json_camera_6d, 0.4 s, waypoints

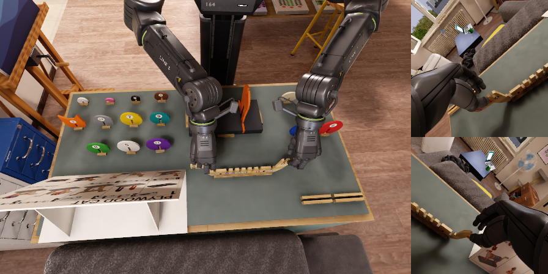R 8 66 609, -1 42 91, 6 91 -41, 14, tips 13 26 105, 20 53 106, 5 53 105, -8 34 56, -17 33 50. L 240 55 618, -2 41 91, -6 -91 41, 15, tips 13 -26 104, 20 -53 105, 5 -53 105, -8 -34 55, -18 -33 50. Base. Camera 710, 1 -46 -89
{"right": {"position": [0.008, 0.066, 0.609], "rotation": [0.998, -0.049, 0.039, 0.060, 0.908, -0.414], "gripper": 0.014, "thumb": [0.013, 0.026, 0.105], "index": [0.020, 0.053, 0.106], "middle": [0.005, 0.053, 0.105], "ring": [-0.008, 0.034, 0.056], "little": [-0.017, 0.033, 0.050]}, "left": {"position": [0.240, 0.055, 0.618], "rotation": [-0.998, 0.045, -0.040, -0.057, -0.911, 0.409], "gripper": 0.015, "thumb": [0.013, -0.026, 0.104], "index": [0.020, -0.053, 0.105], "middle": [0.005, -0.053, 0.105], "ring": [-0.008, -0.034, 0.055], "little": [-0.018, -0.033, 0.050]}, "base": [0.000, 0.000, 0.000]}

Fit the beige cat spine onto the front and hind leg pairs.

{"right": {"position": [0.011, 0.082, 0.643], "rotation": [0.998, -0.049, 0.039, 0.060, 0.909, -0.413], "gripper": 0.015, "thumb": [0.013, 0.026, 0.105], "index": [0.020, 0.053, 0.106], "middle": [0.005, 0.053, 0.106], "ring": [-0.008, 0.034, 0.056], "little": [-0.018, 0.033, 0.050]}, "left": {"position": [0.236, 0.075, 0.656], "rotation": [-0.998, 0.047, -0.038, -0.058, -0.908, 0.415], "gripper": 0.015, "thumb": [0.013, -0.025, 0.104], "index": [0.020, -0.054, 0.106], "middle": [0.005, -0.052, 0.105], "ring": [-0.008, -0.034, 0.056], "little": [-0.018, -0.033, 0.050]}, "base": [0.000, 0.000, 0.000]}
